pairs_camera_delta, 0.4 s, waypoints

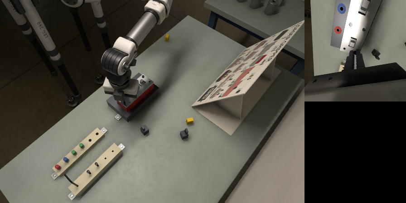R -101 -1 836, 2 50 86, 98 15 -11, 8. Base. Camera 823, -2 -50 -87

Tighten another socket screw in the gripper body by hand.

position x=+0 y=-2 z=+1 rotation rx=+1.4 ry=+26.3 rz=+45.7 grip=-7 | base forward=+0 left=+0 turn_left=+0.0
